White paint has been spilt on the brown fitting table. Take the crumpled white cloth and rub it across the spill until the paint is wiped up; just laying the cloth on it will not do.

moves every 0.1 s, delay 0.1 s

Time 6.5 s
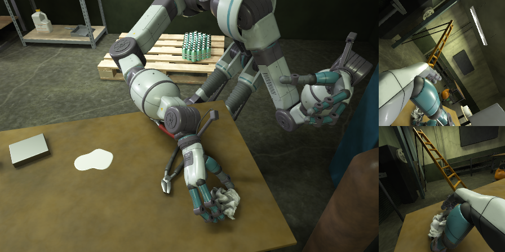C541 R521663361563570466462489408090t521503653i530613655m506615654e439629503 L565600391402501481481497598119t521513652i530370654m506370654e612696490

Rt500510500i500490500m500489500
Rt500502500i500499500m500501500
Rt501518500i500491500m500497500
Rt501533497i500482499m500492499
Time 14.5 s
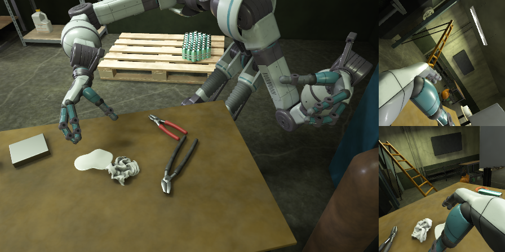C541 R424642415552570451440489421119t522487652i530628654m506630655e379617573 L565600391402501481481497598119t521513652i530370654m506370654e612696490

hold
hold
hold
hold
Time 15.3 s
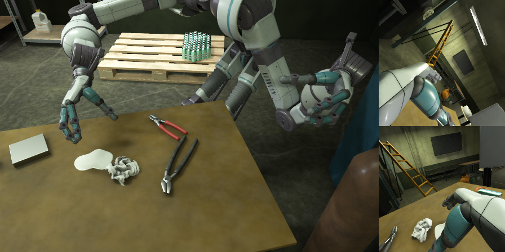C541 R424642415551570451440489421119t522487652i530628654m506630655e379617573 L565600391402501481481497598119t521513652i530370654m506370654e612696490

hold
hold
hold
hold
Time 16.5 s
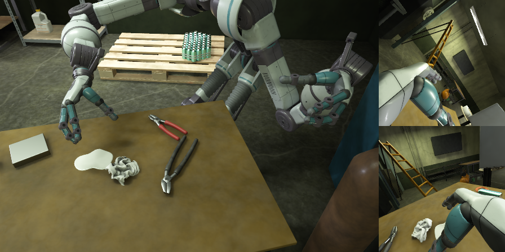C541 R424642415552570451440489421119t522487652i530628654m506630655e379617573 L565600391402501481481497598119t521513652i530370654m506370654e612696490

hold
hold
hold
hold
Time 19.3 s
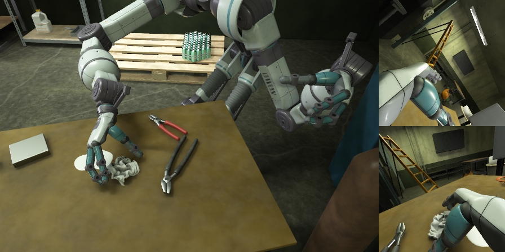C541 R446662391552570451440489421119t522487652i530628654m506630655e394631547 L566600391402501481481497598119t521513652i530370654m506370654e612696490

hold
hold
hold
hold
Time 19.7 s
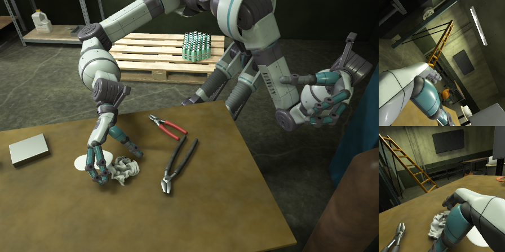C541 R446662391552570451440489421119t522487652i530628654m506630655e394631547 L566600391402501481481497598119t521513652i530370654m506370654e612696490

hold
hold
hold
hold
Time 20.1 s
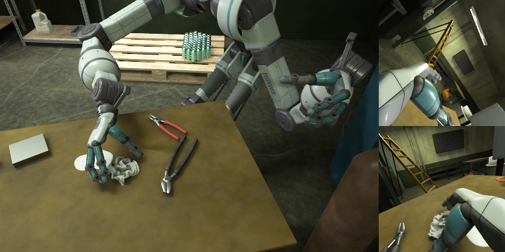C541 R446662391552570451440489421119t522487652i530628654m506630655e394631547 L566600391402501481481497598119t521513652i530370654m506370654e612696490

hold
hold
Rt499503501i500499500m500497500
R500501499
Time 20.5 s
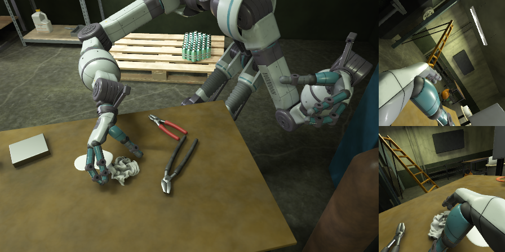C541 R446662391552570451440489421119t522487652i530628654m506630655e394631547 L566600391402501481481497598119t521513652i530370654m506370654e612696490

R501503497
R501505496i500503499
R501505496 L500500500
R501504496
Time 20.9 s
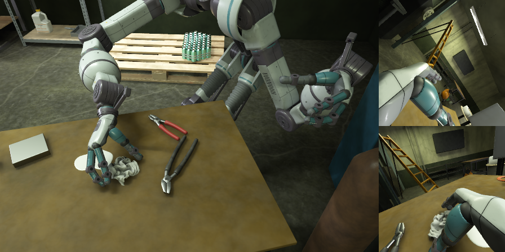C541 R446663390552570451440489421115t521489653i530623656m506627655e395632546 L566600391402501481481497598119t521513652i530370654m506370654e612696490

R501505496
R500500500
hold
hold
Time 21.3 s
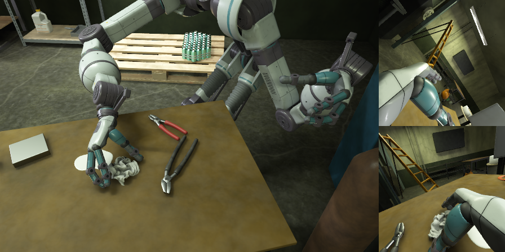C541 R446664389552570451440489421116t521489653i530623656m506627655e395632546 L566600391402501481481497598119t521513652i530370654m506370654e612696490

R500500501
hold
hold
hold
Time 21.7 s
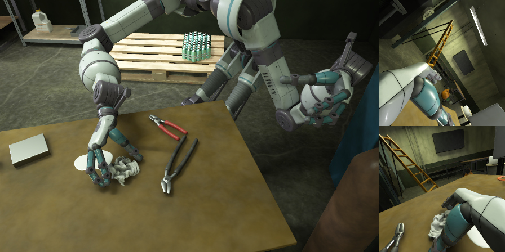C541 R446664389552570451440489421116t522489653i530623656m506627655e395632546 L565600391402501481481497598119t521513652i530370654m506370654e612696490

R500499500
hold
R500499500500501499500
hold
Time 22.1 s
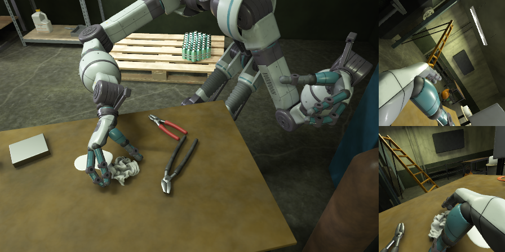C541 R446663389552570451439489421116t521489653i530623656m506627655e395632546 L566600391402501481481497598119t521513652i530370654m506370654e612696490

R500500500500500500500
hold
hold
Rt500503501i500503499m500499500
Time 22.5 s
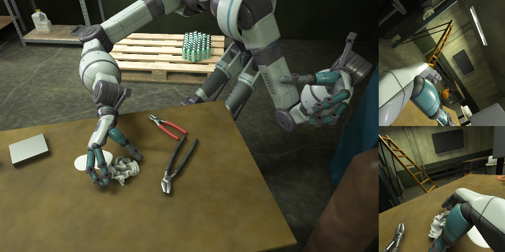C541 R446663389552570451439489421116t521489653i530623656m506627655e395632546 L566600391402501481481497598119t521513652i530370654m506370654e612696490

Rt500507501i500500499m500495500
Rt500510500i500496499m500492500
Rt500511500i500494499m500490500
Rt500509499m500489500
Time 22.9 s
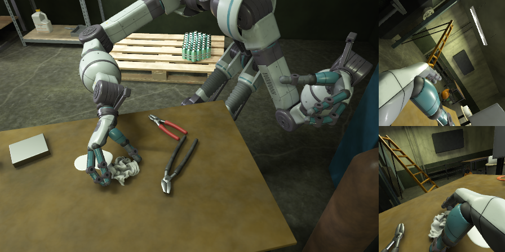C541 R446663389552570451439489421102t521498654i530619656m506621655e395632546 L566600391402501481481497598119t521513652i530370654m506370654e612696490

Rt500509500i500495499m500489500
Rt500510500i500493500m500489500
Rt500511500i500490500m500489500
Rt500499500i500489500m500501500
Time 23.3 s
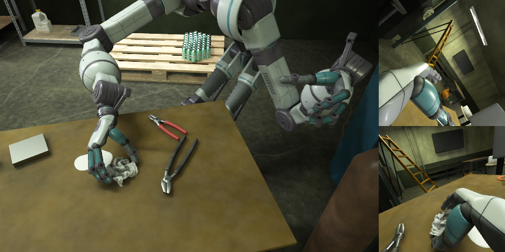C541 R446663389552570451439489421081t522508653i530610655m506609655e395632546 L566600391402501481481497598119t521513652i530370654m506370654e612696490

Ri500490500
Rt500507500i500499500m500497499
Rt501526499i500492500m500491499
Rt502542494i500482498m500486498
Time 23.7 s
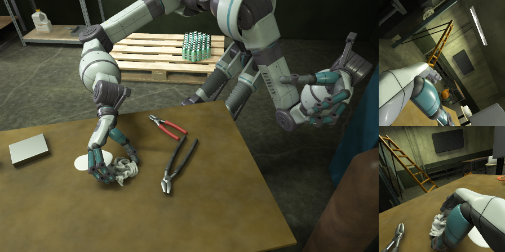C541 R446663389552570451439489421078t522509653i530606655m505609654e395632546 L566600391402501481481497598119t521513652i530370654m506370654e612696490

Rt502541493i500476497m501486498
Rt502540493i499473497m501482498
Rt502539492i499472496m501481497
hold
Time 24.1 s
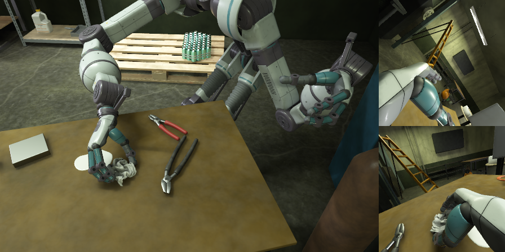C541 R446663389552570451439489421065t522517653i529602655m506604654e395632546 L566600391402501481481497598119t521513652i530370654m506370654e612696490

Rt502532494i500478497m500486498
Rt501525496i501484498m499491499
Rt500516498i501490499m499495499
Rt499507499i501496500m499498500
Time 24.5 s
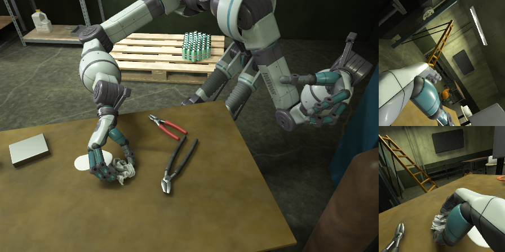C541 R446663389552570451439489421056t522523653i529598654m506600654e395632546 L566600391402501481481497598119t521513652i530370654m506370654e612696490

R495495502t499500500i501499500m499500500
R489491504t499497500i500502500m500501500
R476488509499500501500t499501500i500497500m500497500
R466489514i500496500m500494500e484486520
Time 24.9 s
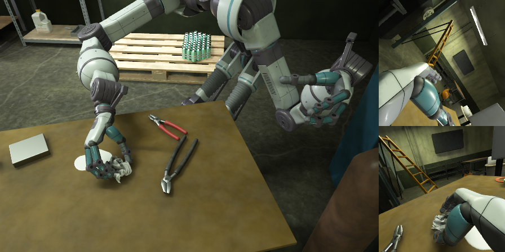C541 R443661391552570451439489421059t522521653i530599654m506601654e394631547 L565600391402501481481497598119t521513652i530370654m506370654e612696490

R458492517499500501500t500502500i500497500e483484524
R457496517499501501500t500502500i500499500m500496500e484486525
R457500516t500502500
R458503516499500501500t500502500
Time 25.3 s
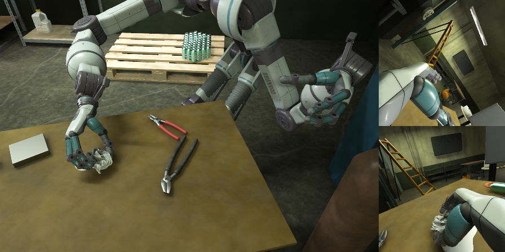C541 R424658398550570449439487422058t521519653i530597655m505599655e386625558 L566600391402501481481497598119t521513652i530370654m506370654e612696490

R461506515i500501500m500498500
R467509514t500502500e492494517
R475510510e495496512
R483509506500501501500e497499508
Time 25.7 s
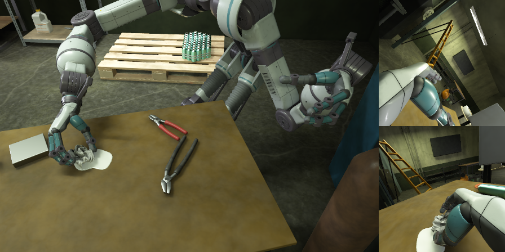C541 R409661403549570448439486422060t521519653i530598655m505599655e383623566 L565600391402501481481497598119t521513652i530370654m506370654e612696490

R492506503t500502500i500499500e499500504
Re500500501
hold
hold
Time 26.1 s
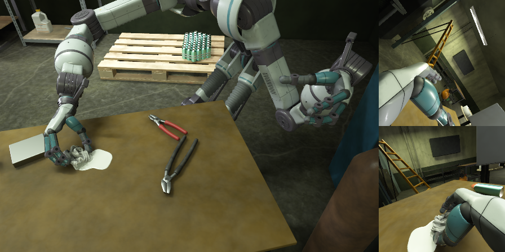C541 R407663404548570448439485422060t521518653i530598655m505599655e382622567 L565600391402501481481497598119t521513652i530370654m506370654e612696490

hold
hold
hold
Rt500502500
